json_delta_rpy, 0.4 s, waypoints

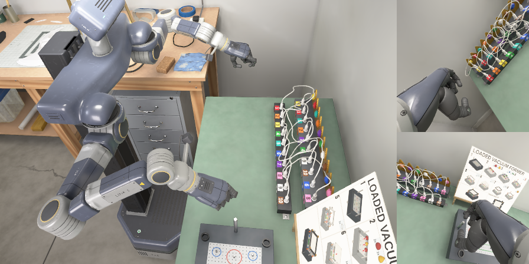R 442 -351 258, 5 26 -97, 98 -17 0, 17, tips 17 25 107, 17 69 108, 6 44 75, -10 40 66, -22 39 60. L 486 305 223, 29 19 -94, -95 20 -25, 17, tips 17 -25 107, 17 -69 107, 6 -44 74, -10 -40 66, -21 -39 60. Base. Camera 536 -780 1032, -19 64 -74, 98 16 -11

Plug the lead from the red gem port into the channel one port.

{"right": {"position": {"x": 0.0, "y": 0.0, "z": -0.1}, "grip": 0.18, "thumb": {"thumb_x": 0.1, "thumb_y": 0.7, "thumb_z": 0.3}, "index": {"index_x": -0.6, "index_y": 0.1, "index_z": -0.1}, "middle": {"middle_x": 0.4, "middle_y": -0.4, "middle_z": -0.5}, "ring": {"ring_x": -0.1, "ring_y": 0.0, "ring_z": -0.6}, "little": {"little_x": 0.2, "little_y": 0.0, "little_z": 0.1}}, "left": {"position": {"x": -28.9, "y": 32.8, "z": 25.3}, "rotation": {"roll": -20.1, "pitch": 11.2, "yaw": 7.2}, "index": {"index_x": -0.3, "index_y": 0.2, "index_z": -0.1}, "middle": {"middle_x": 0.0, "middle_y": -0.1, "middle_z": 0.1}, "ring": {"ring_x": 0.0, "ring_y": 0.0, "ring_z": -0.3}, "little": {"little_x": 0.2, "little_y": 0.1, "little_z": 0.0}}}
